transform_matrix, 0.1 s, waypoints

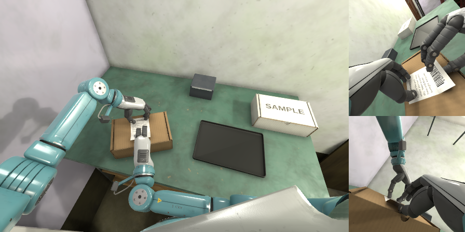R 444 24 99, 85 -2 -53, 50 -28 82, 21, tips 14 27 124, 22 63 125, 4 63 125. L 530 19 89, 1 -1 -100, -19 98 -1, 34, tips 16 -23 124, 22 -72 125, 4 -73 125. Base. Head -15 52. Camera 110 -20 615, 60 -16 -79, -26 -97 0
right matrix: 0.162 0.505 0.848 0.444 0.961 -0.276 -0.020 0.024 0.224 0.818 -0.530 0.099; gripper: 0.021; thumb: 0.014 0.027 0.124; index: 0.022 0.063 0.125; middle: 0.004 0.063 0.125
left matrix: -0.981 -0.194 0.007 0.530 -0.194 0.981 -0.008 0.019 -0.005 -0.009 -1.000 0.089; gripper: 0.034; thumb: 0.016 -0.023 0.124; index: 0.022 -0.072 0.125; middle: 0.004 -0.073 0.125
base: 0.000 0.000 0.000
head: -0.260 0.907

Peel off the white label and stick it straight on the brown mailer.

right matrix: 0.162 0.507 0.847 0.443 0.961 -0.276 -0.018 0.025 0.224 0.817 -0.531 0.100; gripper: 0.023; thumb: 0.016 0.025 0.124; index: 0.022 0.062 0.125
left matrix: -0.980 -0.201 -0.003 0.529 -0.201 0.980 0.001 0.021 0.003 0.001 -1.000 0.083; gripper: 0.037; thumb: 0.015 -0.021 0.124
base: 0.000 0.000 0.001
